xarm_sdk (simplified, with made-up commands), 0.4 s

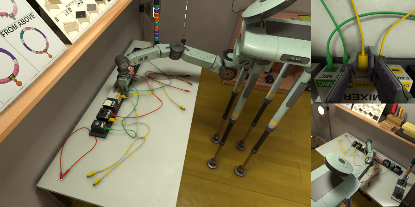R 836 272 58, 1 -3 -100, -8 100 -3, 19. Base. Camera 353 1127 984, 21 -64 -73, -95 -31 -1
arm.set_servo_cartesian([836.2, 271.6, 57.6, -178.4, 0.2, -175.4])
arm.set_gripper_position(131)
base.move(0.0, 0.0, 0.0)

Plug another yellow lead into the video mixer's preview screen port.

arm.set_servo_cartesian([847.5, 272.8, 56.8, -178.5, 0.5, -175.4])
arm.set_gripper_position(3)
base.move(0.0, -0.1, 0.0)
